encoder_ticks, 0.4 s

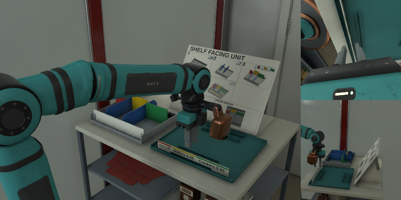R joints 3 -12 115 0 76 79, 532 -30 84, 0 0 -100, 99 13 0, 28. Camera -188 -601 658, 62 66 -42, 72 -69 -2
2088,1917,3356,2045,2917,2951,28

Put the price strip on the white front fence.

2087,1923,3386,2045,2881,2952,28
